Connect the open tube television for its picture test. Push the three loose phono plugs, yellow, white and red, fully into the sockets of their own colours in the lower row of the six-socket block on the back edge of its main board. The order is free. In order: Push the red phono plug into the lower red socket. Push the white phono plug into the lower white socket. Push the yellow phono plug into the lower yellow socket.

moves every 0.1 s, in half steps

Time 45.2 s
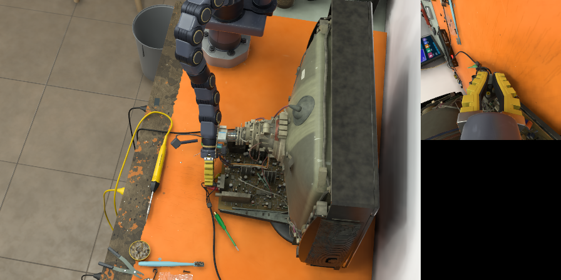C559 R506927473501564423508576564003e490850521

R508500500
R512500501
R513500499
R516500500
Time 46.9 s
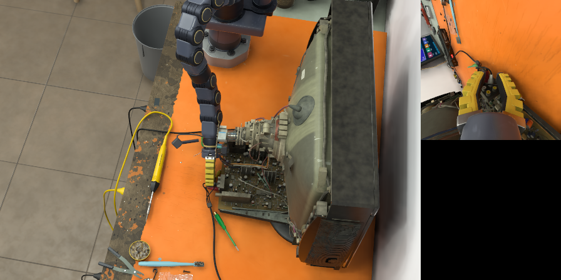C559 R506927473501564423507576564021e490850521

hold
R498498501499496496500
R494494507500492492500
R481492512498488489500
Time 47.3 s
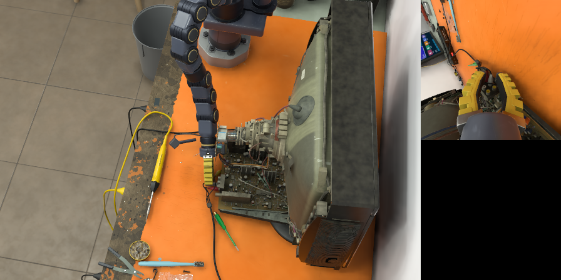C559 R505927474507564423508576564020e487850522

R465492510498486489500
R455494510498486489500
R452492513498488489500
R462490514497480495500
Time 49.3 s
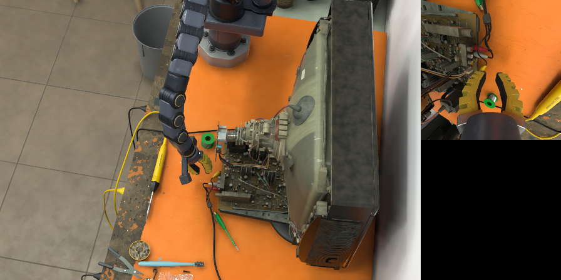C559 R500922479535593497407536506020e487838511

R508500500523478532500
R507502497516486526500
R504502501510492517500
hold
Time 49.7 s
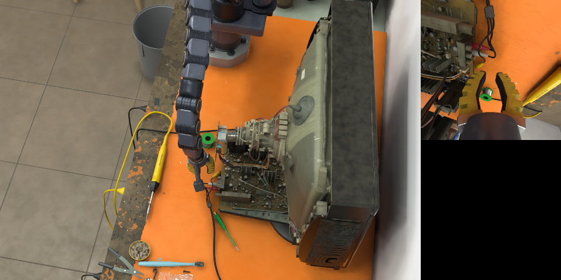C559 R501922479519598510402519500020e494839508

R502500500501498502500
hold
hold
hold
hold
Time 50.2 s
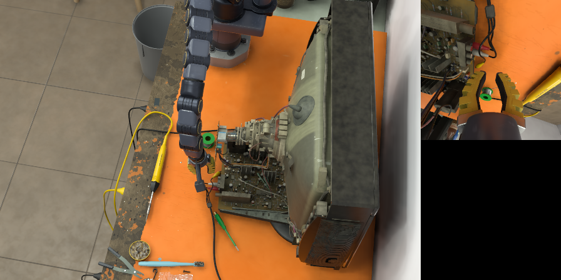C559 R501922479518598510402519499020e495839508

R512518495491510488495
R521534489483518477500
R517536488480516479500
R508528492485510486500
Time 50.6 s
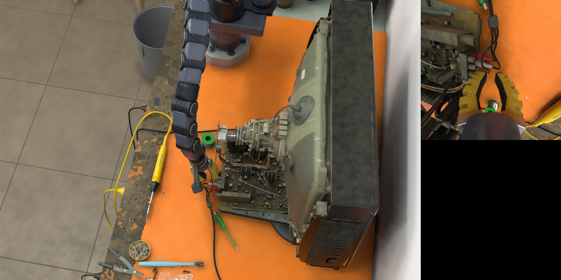C559 R505928477532595498405532506017e492843509

R503524497491506494500
R499522498496502501500
R492516498500500510500
R485508501502500517500
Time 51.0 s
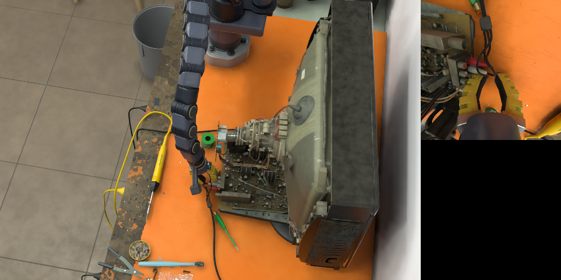C559 R504932477529596495405529507017e492846508

R481504502506494520500
R479504501509490523500
R481504502509490521500
R486504505510490517500
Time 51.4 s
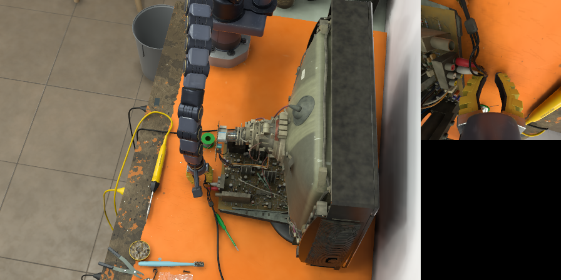C559 R500933477514599502401514502017e495846507

R495504511511494513500
R503504515508498508500
R505504515505498505500
R507504516
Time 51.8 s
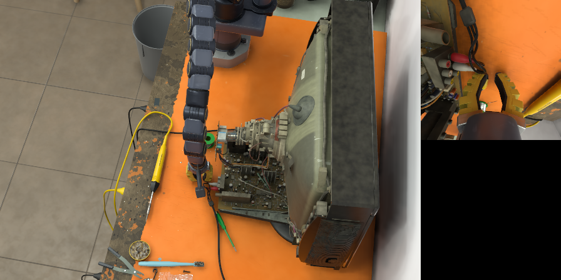C559 R500933479508599507400508500017e497846506

R505504512
R504504507
hold
hold
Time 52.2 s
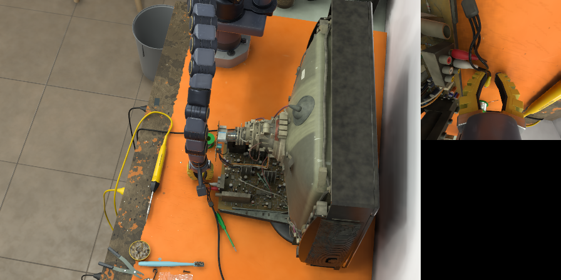C559 R500933480508599507400508500017e498845507

hold
hold
R505502503502502500500
R510500502501504502500
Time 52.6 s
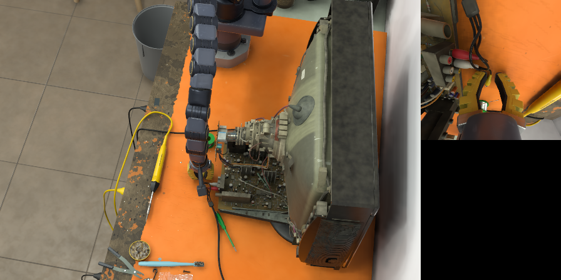C559 R501933480507599507400507501017e499845507

R510500502501506502500
R508502500500504502500
R504502499500502502500e508496492
Re508496492
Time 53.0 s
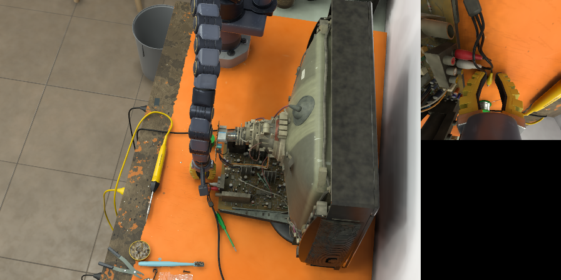C559 R502933480505600507400505503018e501844506

R504502499
hold
hold
hold
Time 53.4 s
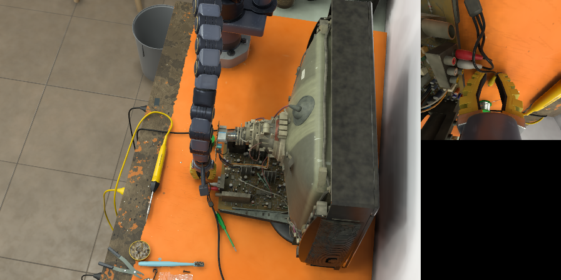C559 R502933480505600507400505503018e501844506

hold
hold
hold
R502502499492502498500
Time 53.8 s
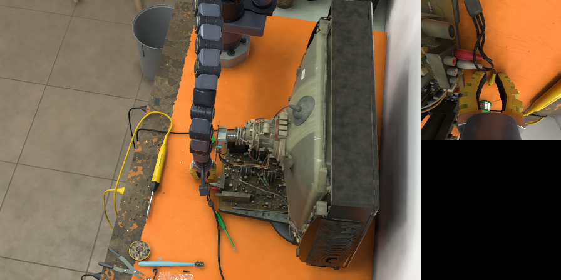C559 R502933480505600507400505503018e502844506

R503500497486502499500
R503500497485500501500
R501498496489500502500
R499498498492500500500
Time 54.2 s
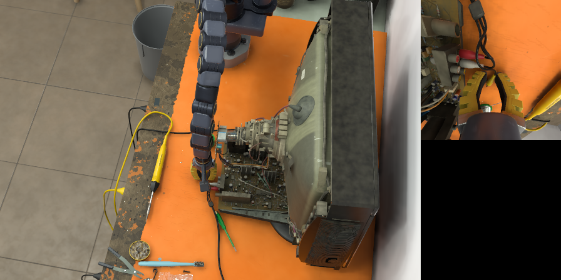C559 R502933480505600497400505504017e504842507

hold
hold
hold
R500498502498500501500
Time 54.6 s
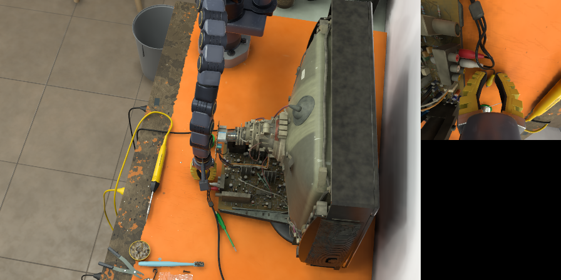C559 R502933480505600496400505503017e504842507

R500496502496500501500
hold
hold
hold
hold
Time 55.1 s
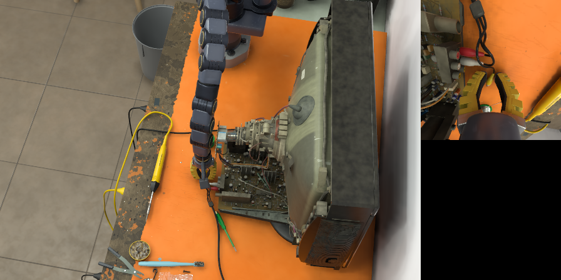C559 R502932480505600494400505503017e504841508

R500500500500500500483
hold
hold
hold
